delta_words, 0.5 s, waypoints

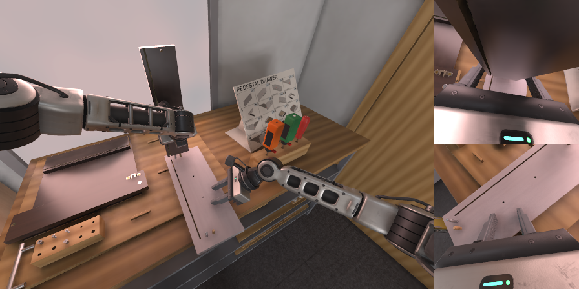R -6 496 310, -73 68 4, 4 -2 100, 44. L -155 390 481, -31 72 62, 90 1 44, 87. Base. Camera 541, 0 66 75, 100 0 0

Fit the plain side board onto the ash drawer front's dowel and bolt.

R right 2 down 8 near 2 tipnear 1 tipright 1 L down 13 away 1 tipaway 1 close 20 B500500500
